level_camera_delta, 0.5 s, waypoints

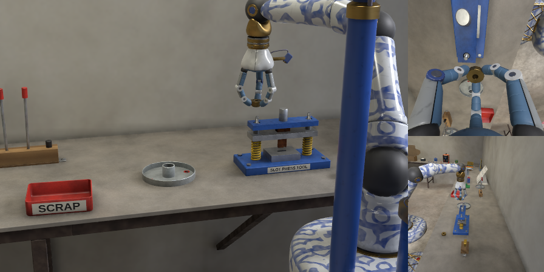R 146 447 1652, 0 100 0, -23 0 -97, 27, tips 0 -22 145, 19 10 145, -19 11 145. Base. Camera 657, 0 32 95, 100 0 0

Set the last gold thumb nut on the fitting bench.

R487550429500609500485t500510496i485493493m516492492 B500500500
